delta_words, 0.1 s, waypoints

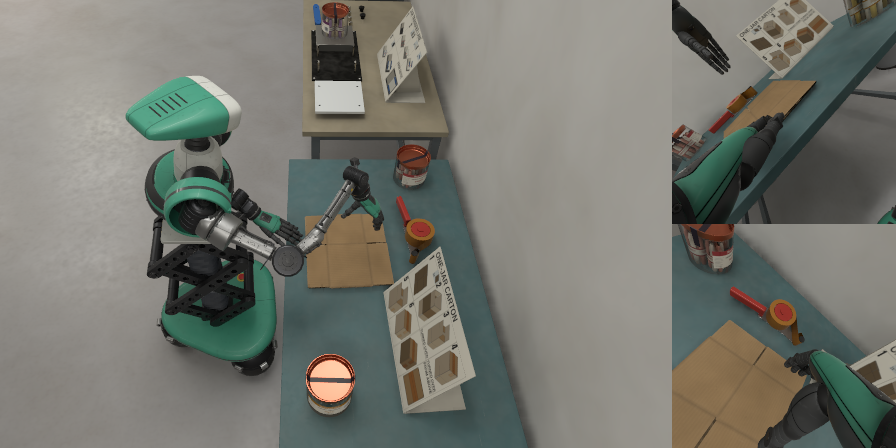R 130 1243 1059, -34 94 -3, 94 34 6, 96, tips 15 -12 123, 21 106 124, 4 106 125, -12 107 122, -28 103 103. L -176 1434 1095, 16 99 -7, -95 17 27, 30, tips 55 -104 74, 27 -144 97, 4 -153 102, -18 -145 97, -40 -122 87. Base. Camera 2209, 3 77 64, 100 -4 0

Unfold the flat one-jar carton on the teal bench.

R right 15 down 18 away 12 tipright 1t500500500m500500500l500502499 L away 1 open 1t500500500i500500500m500500500r500500500l499498497 B500500500
